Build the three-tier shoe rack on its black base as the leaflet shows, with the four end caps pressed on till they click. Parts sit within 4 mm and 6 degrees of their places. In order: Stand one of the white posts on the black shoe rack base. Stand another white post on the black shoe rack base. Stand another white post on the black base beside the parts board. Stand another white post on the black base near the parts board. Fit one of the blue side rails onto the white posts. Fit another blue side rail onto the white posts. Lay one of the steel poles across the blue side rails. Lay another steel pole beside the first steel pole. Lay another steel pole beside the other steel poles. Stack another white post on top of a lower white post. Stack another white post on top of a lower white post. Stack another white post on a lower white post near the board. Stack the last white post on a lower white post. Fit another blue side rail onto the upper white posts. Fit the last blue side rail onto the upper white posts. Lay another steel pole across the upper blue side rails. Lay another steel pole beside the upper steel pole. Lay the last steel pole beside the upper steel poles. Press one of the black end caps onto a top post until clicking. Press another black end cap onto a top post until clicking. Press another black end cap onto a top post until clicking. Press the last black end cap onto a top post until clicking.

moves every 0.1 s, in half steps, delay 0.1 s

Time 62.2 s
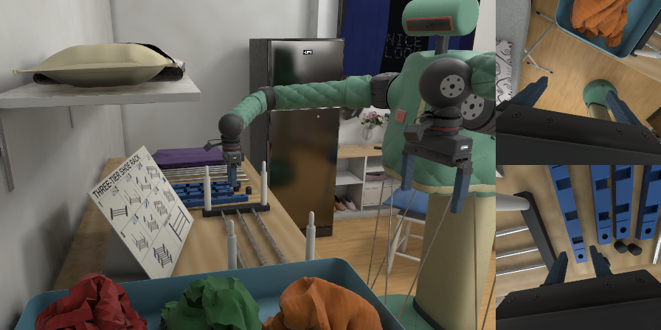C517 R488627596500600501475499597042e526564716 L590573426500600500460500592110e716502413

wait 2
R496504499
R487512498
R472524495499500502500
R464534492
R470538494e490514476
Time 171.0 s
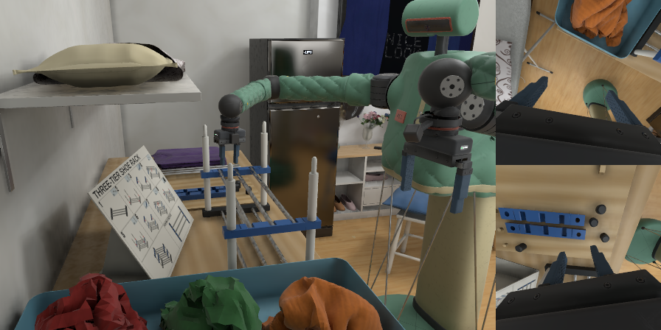C517 R484613611496600499587504548045e532553729 L590573426500600500460500592110e715502414

R450536495501532496500
R447538493499526497500
R448536494498518499500
R462528496500510500500
R477514499
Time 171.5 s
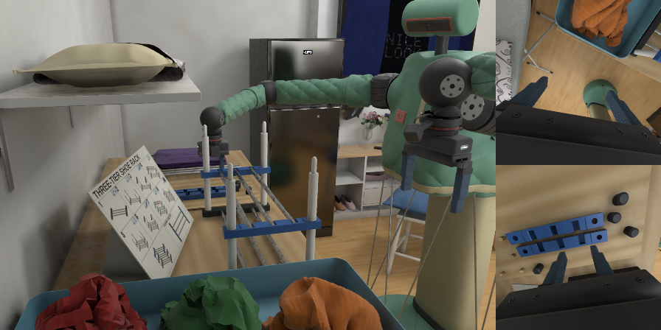C517 R469624609500600500597500524045e528559721 L590573426500600500460500592110e716502414

R490504500
hold
R501500503
hold
R502498501
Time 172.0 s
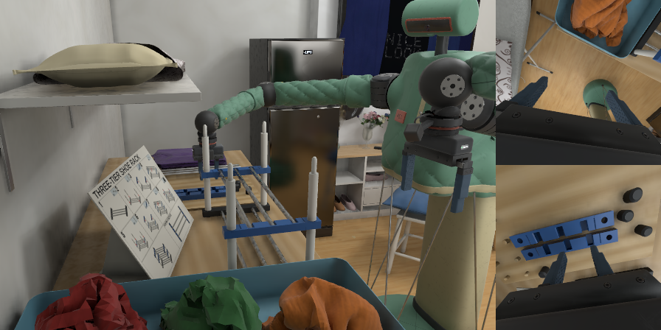C517 R466626608500600501597500522045e526560719 L590573426500600500460500592110e716502414

hold
R502498501
R503508502
R503522502
R502536504
R502546504e495514487
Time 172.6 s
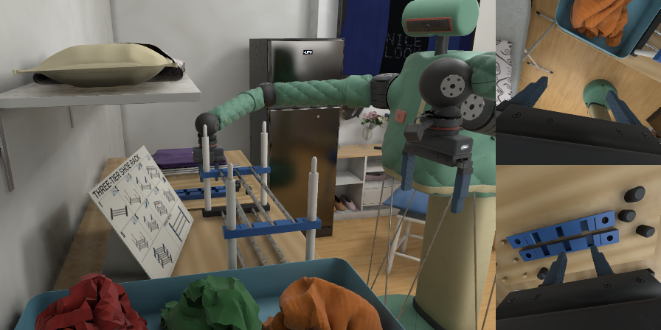C517 R466629608500600501597500522045e526561719 L590573426500600500460500592110e716502414

R503544502e495514487
R502536501
R501528503
R501520503
R501510503
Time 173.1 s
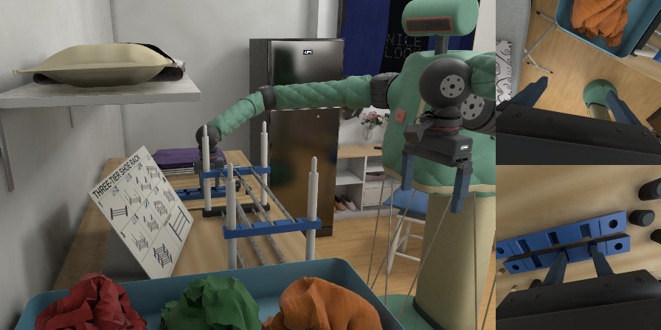C517 R466640608500600501597500522045e526564718 L590573426500600500460500592110e716502414

R501502503
hold
R502498501500500500460
R502498501500500500460
R502498501500500500460
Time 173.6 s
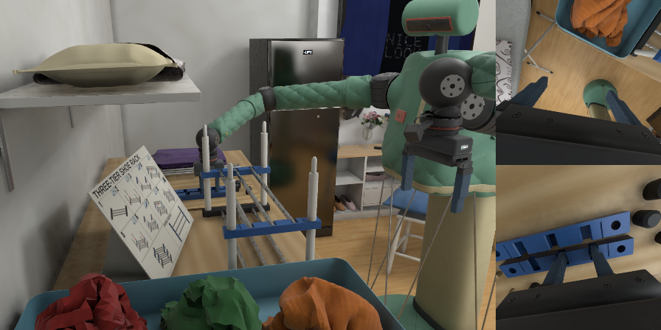C517 R466641608500600501597500522040e526565717 L590573426500600500460500592110e716502414

R502498504500500500490
R502498504500500500490
R501498503500500500490
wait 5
R502486501
R502472501
R504452501
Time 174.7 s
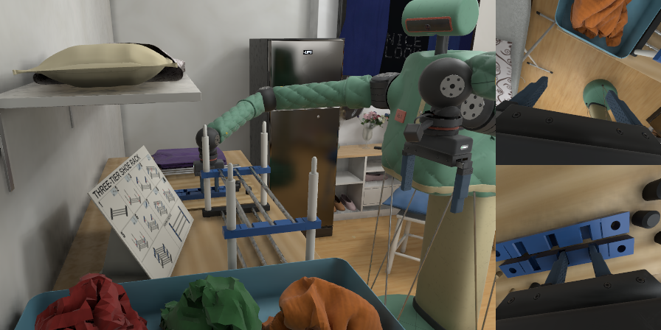C517 R466640608500600501597500523040e526564718 L590573426500600500460500592110e716502414

R508432498
R515410496
R525396493
R527394489
R529392486e493456493
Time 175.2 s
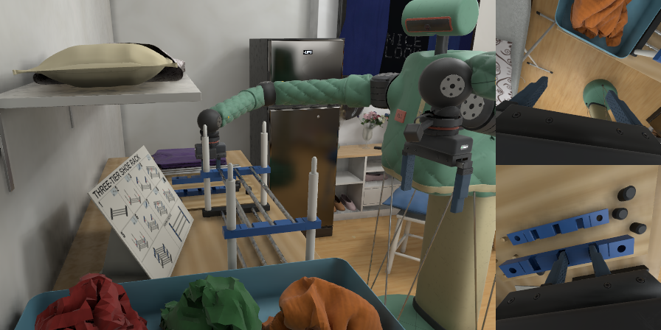C517 R469622607500600501597500522040e527558719 L590573426500600500460500592110e716502414

R530396482
R529392476
R528396470
R527396468
R525400464
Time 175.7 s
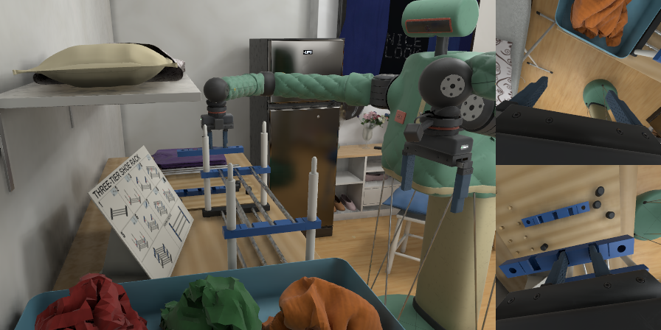C517 R476593601500600501597500523040e525546717 L590573426500600500460500592110e716502414

R524400461e481458458
R527402458e482452456
R528402452
R530416445
R530422435
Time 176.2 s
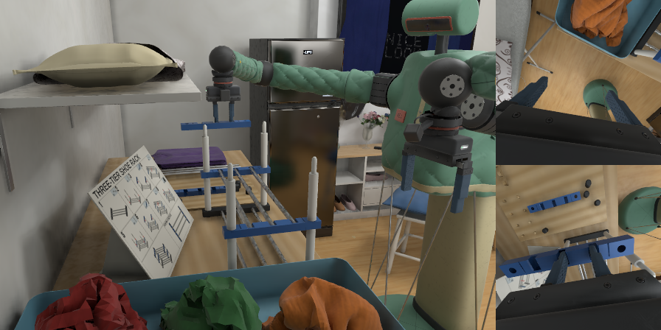C517 R483567589500600501597500522040e521534707 L590573426500600500460500592110e716502414

R533442423
R534462414499500502500
R537478407e476482408
R538486402e478484405
R540492399e480488399
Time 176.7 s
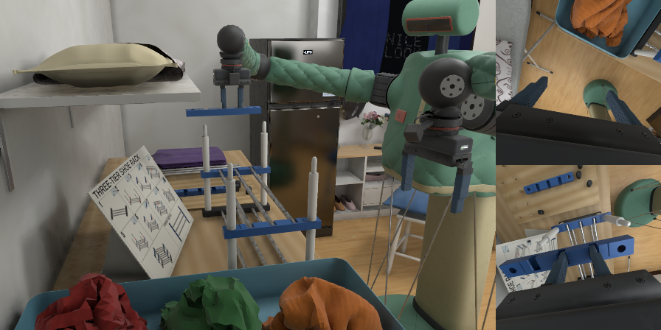C517 R492554567500600501597500522040e515526688 L590573426500600500460500592110e716501414

R538496402e483494401
R536498401e486494396
R537500400
R538500398
R538500402497498501500
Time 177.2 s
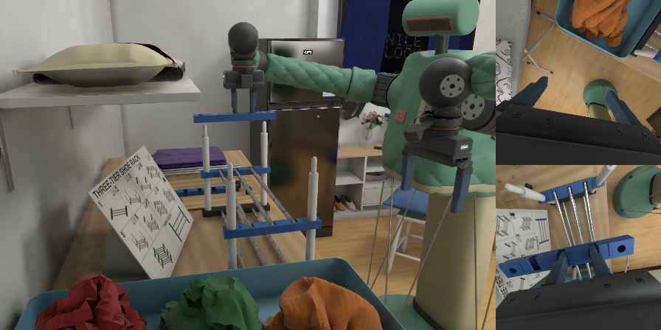C517 R502554535500600501597500522040e511522656 L590573426500600500460500592110e716501414

R539500401
R539500401
R539500401
R539500401
R539500401
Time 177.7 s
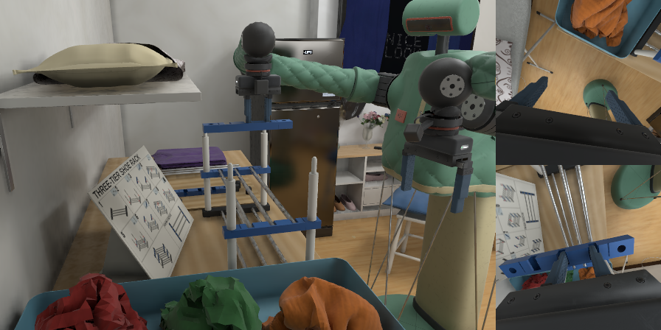C517 R512555507500600501597500523040e513521630 L590573426500600500460500592110e716501414

R537500400
R536502401
R538504402
R534506414
R528506432
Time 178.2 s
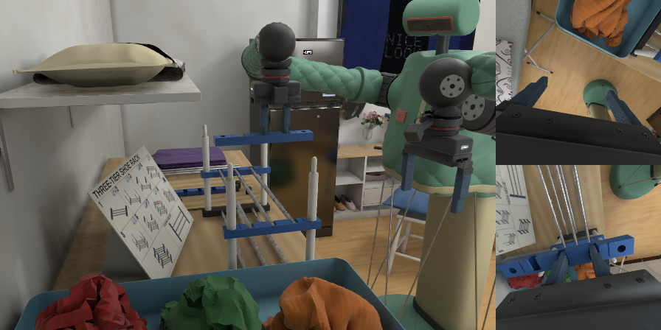C517 R522556479500600501597500523040e520520603 L590573426500600500460500592110e715501414

R519502455
R510500475
R504498491
R504498498
hold
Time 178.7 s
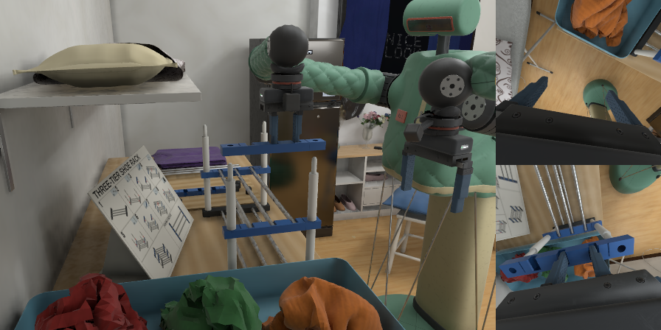C517 R525558470500600500597500523040e523520596 L590573426500600500460500592110e715501414

hold
hold
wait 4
R502496504
hold
hold
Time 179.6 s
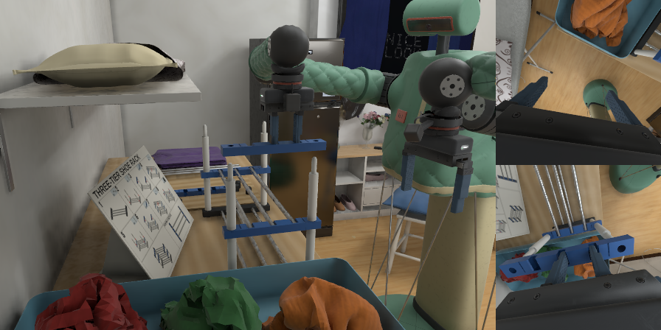C517 R525558470500600500597500523040e523520596 L590573426500600500460500592110e715501414

R501500506
R499504504
R499512504500502500500
R501518506
R502522504
R501524503
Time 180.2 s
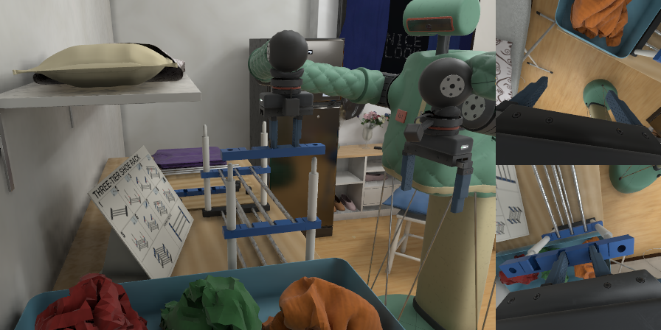C517 R524562470500600500597500522040e522523596 L590573426500600500460500592110e715501414

R501524503
R502526504
R503528502
R503528502
R502522504
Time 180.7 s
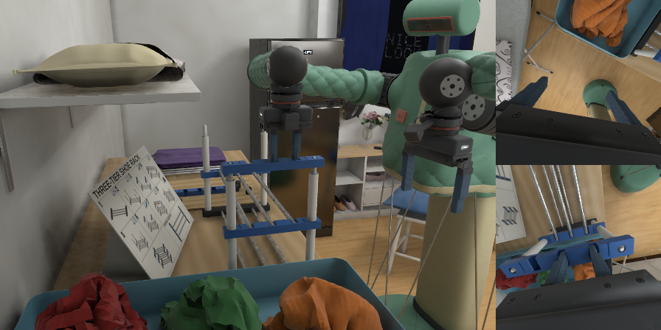C517 R524570470500600500597500522040e521527597 L590573426500600500460500592110e715501414

R501512503
R501504503
hold
hold
hold
R503500502502500501510
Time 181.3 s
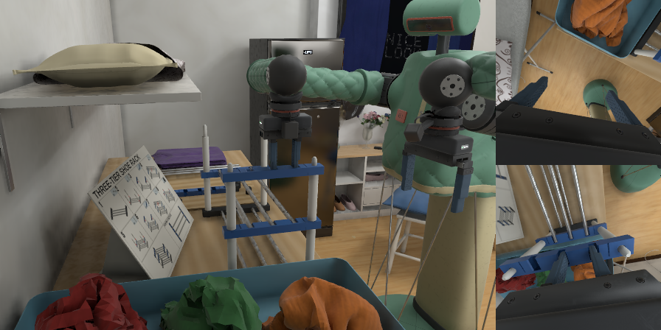C517 R524573470500600500597500522040e521528597 L590573426500600500460500592110e715501414

R502500504502500501505
hold
R501498503
hold
hold
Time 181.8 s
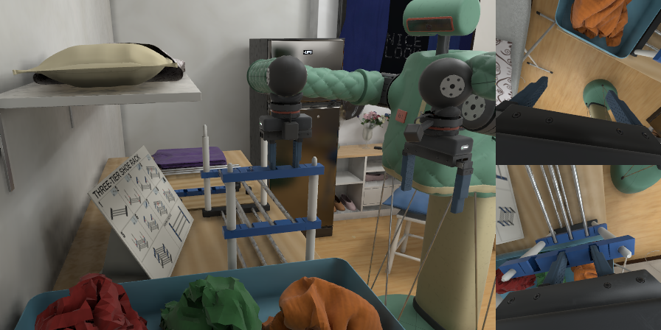C517 R524573470500600501597500522045e521528596 L590573426500600500460500592110e715501414

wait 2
R502486504
R501474506
R498466513
R496464527
R489472551
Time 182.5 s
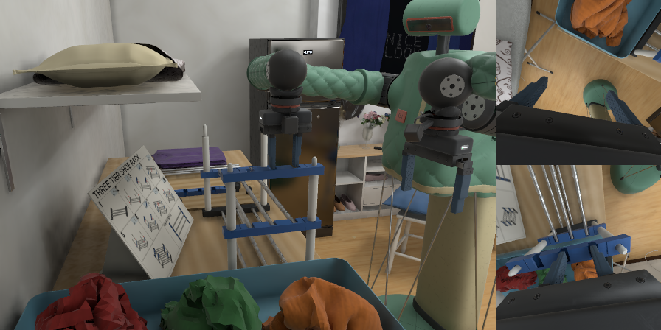C517 R524569471500600501597500522045e521526597 L590573426500600500460500592110e715501414

R480482576500500500497
R473494593
R470504601500498500500
R472514602500488500500
R472518602501478498500
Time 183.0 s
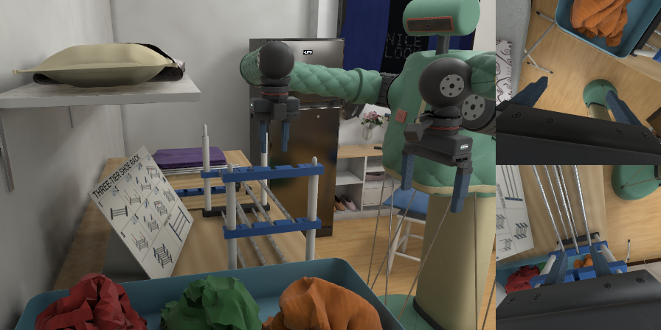C517 R517566493499600500597501524042e513526622 L590573426500600500460500592110e715501414

R473520603501472498500
R472520602501468498500e484520586
R472520602500466500500
R470522603500466500500
R472524602501466498500
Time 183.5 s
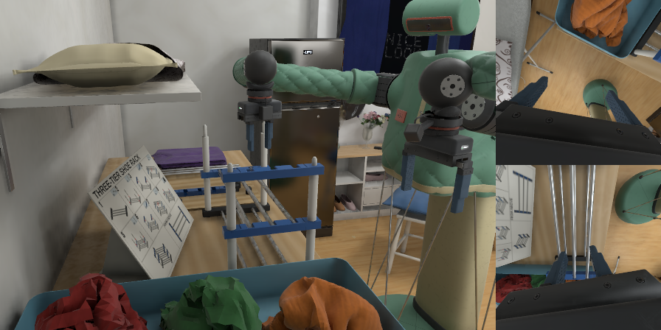C517 R510572518499600500588501548042e509530644 L590573426500600500460500592110e716501414

R472522602501466498500
R470522601500466500500
R470524603500466500500
R472524602500466500500
R469524602500466500500
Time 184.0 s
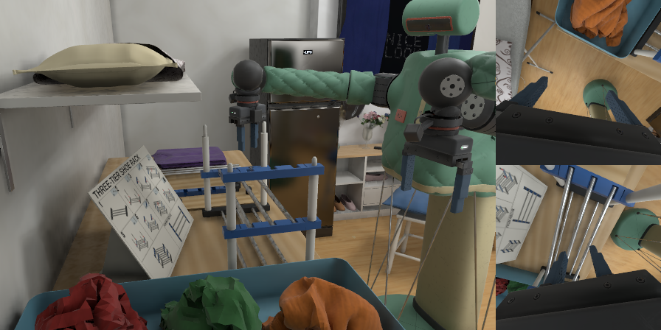C517 R502580548500600500566500575042e511539677 L590573426500600500460500592110e716501414

R469526602501464498500e517522585
R468526599501466498500e521516580
R465526597500466500500
R460530597502466501500
R454534592500466500500
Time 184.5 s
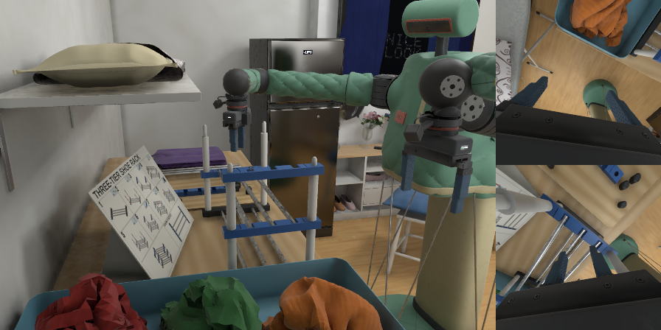C517 R492588575500600500538500593042e518544701 L590573426500600500460500592110e716502414

R453542586500466500500
R453552582500466500500
R458558575500466500500e521522544
R462566576500466500500
R465570576500464500500
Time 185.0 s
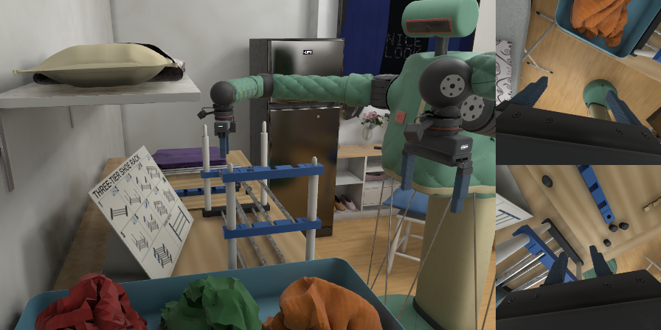C517 R480602597500600500506500600042e525550717 L590572426500600500460500592110e716502414

R469574573500464500500
R471570570499468502500
R476564563501476503500
R480554554502486501500
R488536535500494500500
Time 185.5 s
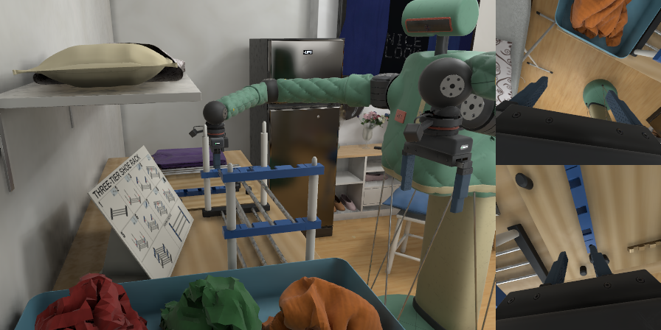C517 R473620614500600500480500598042e531557726 L590573426500600500460500592110e716502414

R493520522
R497508512
hold
hold
hold
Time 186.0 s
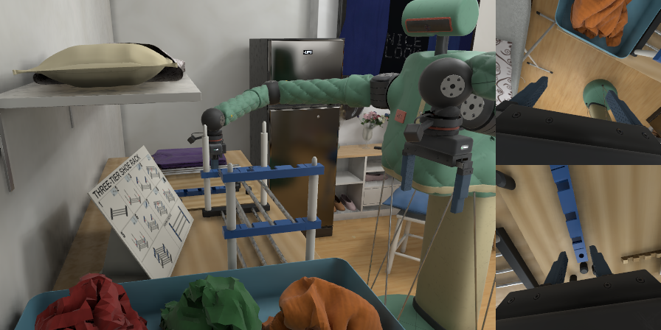C517 R471626619500600500477500597042e533559729 L590573426500600500460500592110e716502414

hold
hold
R500498500
hold
R502500501
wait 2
R494502501
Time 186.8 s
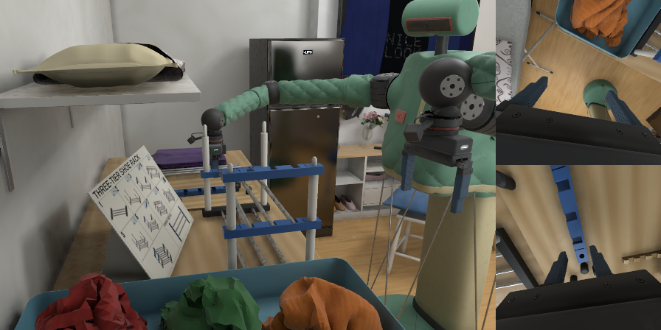C517 R470626619500600500477500597042e533559729 L590573426500600500460500592110e716502414

R487512498
R475526495
R466538493
R470540494e481512468
R479538498
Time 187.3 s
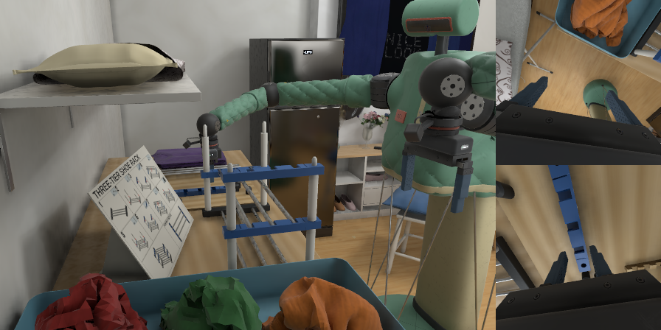C517 R464633617500600500477500597042e530562724 L590573426500600500460500592110e716502414

R490534500
R499530502
R502524501
R502518501
R502510501
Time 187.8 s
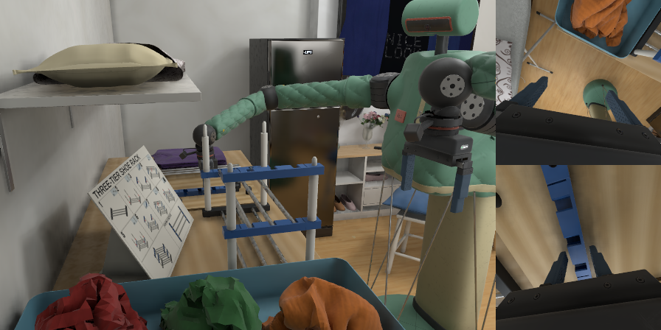C517 R462641617500600500477500597042e529565722 L590573426500600500460500592110e716502414

hold
hold
R501498503500500500460
R501498503500500500460
R501498503500500500460
R502498504500500500471
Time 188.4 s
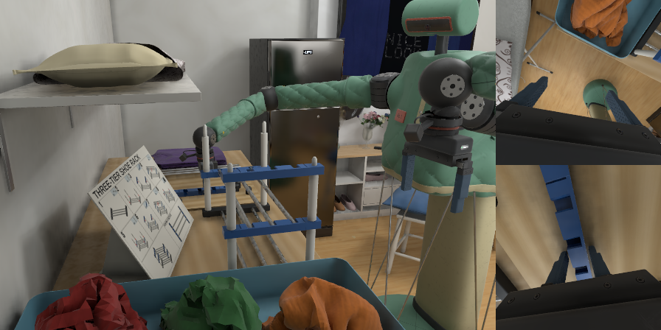C517 R462642617500600500477500597029e529565722 L590573426500600500460500592110e716502414

hold
R502498501
hold
hold
hold
R501488503
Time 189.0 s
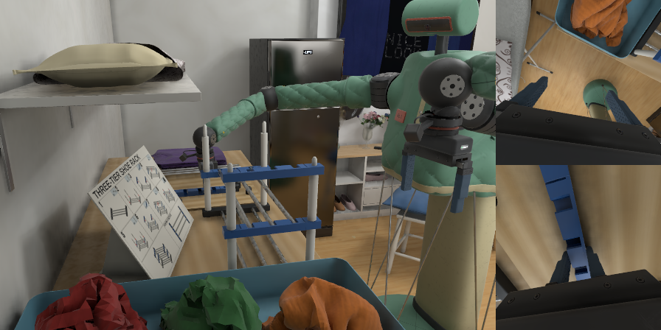C517 R462642617500600500477500597029e529565722 L590573426500600500460500592110e716502414

R502474501
R504454498
R509436494
R519418486
R531408480
